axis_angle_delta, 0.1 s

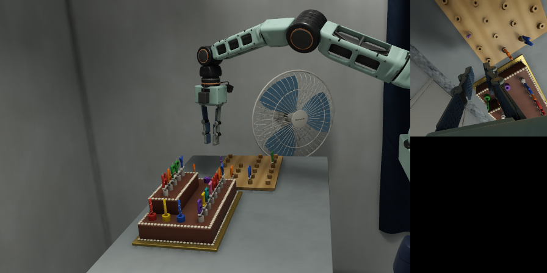R 681 -162 161, 5 6 -100, -94 35 -3, 24. Base. Camera 302 1108 539, 29 -92 -27, -96 -28 -8

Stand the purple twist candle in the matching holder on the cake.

position: -0.4 -2.7 -0.9; rotation: -0.19 0.09 0.98 8.7
